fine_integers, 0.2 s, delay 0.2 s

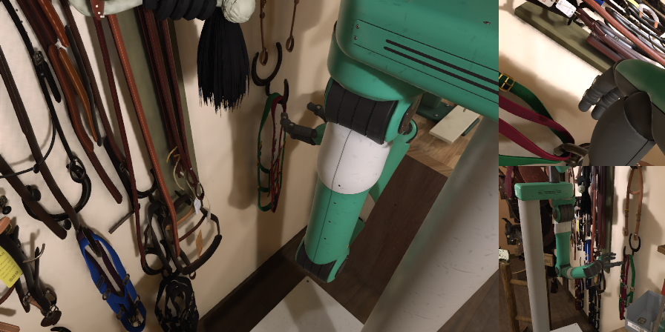R 365 -199 1113, 100 -8 0, 8 100 0, 81, tips 21 7 153, 30 109 155, 6 108 155. Camera -132 456 1744, 51 -47 -72, -69 -73 -1
36508,-19925,111338,676,15747,-651,8079,2121,705,15337,3043,10851,15482,551,10796,15474

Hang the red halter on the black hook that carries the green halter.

32151,-20338,114232,1676,15627,-1668,8097,2123,719,15339,2943,10863,15481,553,10814,15472
